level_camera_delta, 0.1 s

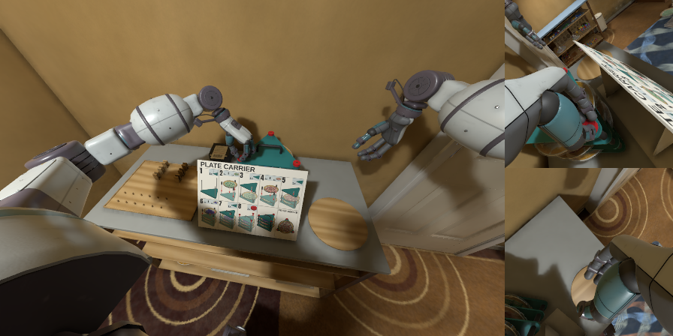R 422 419 509, -71 70 -8, 70 71 4, 44, tips 22 26 153, 30 90 154, 6 90 154. L -50 481 542, 0 100 -1, -96 0 29, 8, tips 19 -42 151, 31 -66 153, 6 -75 154. Base. Head 22 46. Camera 709, 0 71 70, 100 0 0

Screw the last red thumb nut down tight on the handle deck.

R500500502500500500499t500500500i500500500m500501500 L501505503500500500492t503497500i499497500m500500499 B500500500
